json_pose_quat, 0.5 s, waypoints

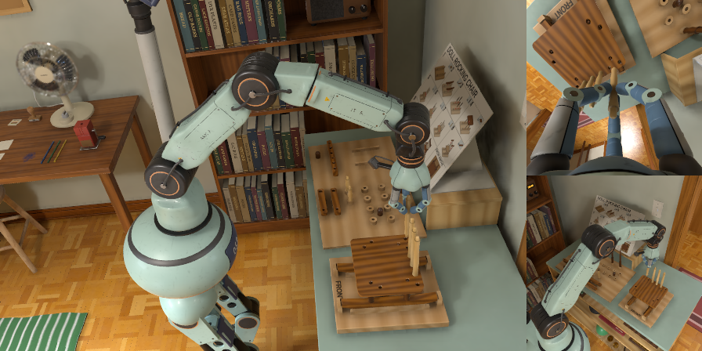R 586 -110 260, 0 2 -100, 87 50 1, 8, tips 0 -12 146, 10 6 146, -11 6 146. Base. Camera 379 -1042 1165, -11 77 -63, 99 2 -15
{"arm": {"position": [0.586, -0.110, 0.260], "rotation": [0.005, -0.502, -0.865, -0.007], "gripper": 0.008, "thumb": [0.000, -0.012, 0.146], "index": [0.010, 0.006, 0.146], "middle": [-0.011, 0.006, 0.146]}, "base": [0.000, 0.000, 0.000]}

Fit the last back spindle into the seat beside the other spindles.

{"arm": {"position": [0.586, -0.123, 0.246], "rotation": [0.004, -0.502, -0.865, -0.005], "gripper": 0.000, "thumb": [0.000, -0.002, 0.141], "index": [-0.004, -0.003, 0.137], "middle": [0.005, -0.003, 0.137]}, "base": [0.000, 0.000, 0.001]}
